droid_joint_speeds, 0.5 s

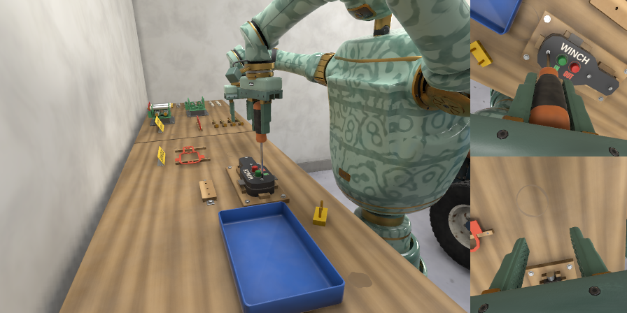R joints 123 71 -105 125 136 -111 -2, 400 -314 148, 0 0 -100, -100 -2 0, 50. L joints 141 14 -118 105 151 -82 115, 426 37 201, 0 1 -100, 32 -95 -1, 29. Torso joints 274. Base. Camera 611 669 375, -17 -92 -35, -98 20 -5

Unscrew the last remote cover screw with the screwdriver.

[0.00, 0.00, 0.00, 0.00, 0.00, 0.00, 0.00, 0.55, -0.36, 0.14, 0.44, 0.00, -0.17, -0.46, -1.35, 1.00, 0.000, 0.000, 0.000, 0.000]
